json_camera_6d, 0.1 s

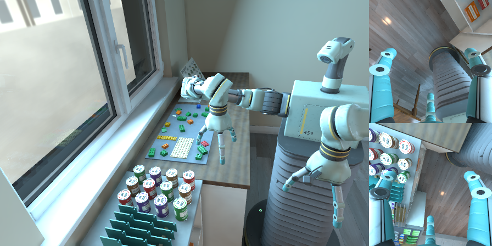R 127 89 862, 7 85 51, 89 18 -42, 142, tips 0 -82 147, 70 41 147, -70 41 147. L 369 203 629, 7 85 51, -89 -18 42, 142, tips 0 82 147, 71 -41 147, -71 -41 147. Base. Camera 841, -7 -86 -51
{"right": {"position": [0.127, 0.089, 0.862], "rotation": [0.447, -0.488, 0.750, 0.892, 0.176, -0.417], "gripper": 0.142, "thumb": [0.000, -0.082, 0.147], "index": [0.070, 0.041, 0.147], "middle": [-0.070, 0.041, 0.147]}, "left": {"position": [0.369, 0.203, 0.629], "rotation": [-0.447, 0.488, -0.750, -0.892, -0.176, 0.417], "gripper": 0.142, "thumb": [0.000, 0.082, 0.147], "index": [0.071, -0.041, 0.147], "middle": [-0.071, -0.041, 0.147]}, "base": [0.000, 0.000, 0.000]}

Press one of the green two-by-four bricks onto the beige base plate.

{"right": {"position": [0.129, 0.114, 0.890], "rotation": [0.423, -0.494, 0.760, 0.903, 0.162, -0.398], "gripper": 0.125, "thumb": [0.000, -0.070, 0.147], "index": [0.060, 0.035, 0.147], "middle": [-0.060, 0.035, 0.147]}, "left": {"position": [0.369, 0.203, 0.629], "rotation": [-0.446, 0.488, -0.750, -0.892, -0.177, 0.416], "gripper": 0.142, "thumb": [0.000, 0.082, 0.147], "index": [0.071, -0.041, 0.147], "middle": [-0.071, -0.041, 0.147]}, "base": [0.000, 0.000, 0.000]}
